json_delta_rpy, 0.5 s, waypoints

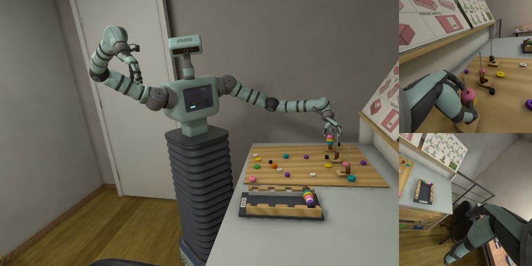R 339 -421 513, 0 0 -100, 100 0 0, 81, tips 13 -10 103, 18 89 104, 3 90 105. L 572 458 89, 4 -53 -85, -100 -8 0, 16, tips 14 -19 91, 14 -59 92, 5 -37 53. Base. Camera 1289 -704 565, -84 47 -29, 52 85 -13

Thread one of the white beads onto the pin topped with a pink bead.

{"right": {"position": {"x": -0.4, "y": 0.0, "z": 0.1}, "rotation": {"roll": 0.1, "pitch": 0.0, "yaw": 0.0}}, "left": {"position": {"x": -1.0, "y": 0.1, "z": -1.2}, "rotation": {"roll": 0.1, "pitch": 0.1, "yaw": 0.1}, "grip": 0.31, "thumb": {"thumb_x": -1.0, "thumb_y": 6.7, "thumb_z": 1.0}, "index": {"index_x": -1.0, "index_y": -6.3, "index_z": -0.1}, "middle": {"middle_x": 0.0, "middle_y": 0.0, "middle_z": 5.3}}, "base": {"forward": -0.1, "left": 0.0, "turn_left": 0.0}}
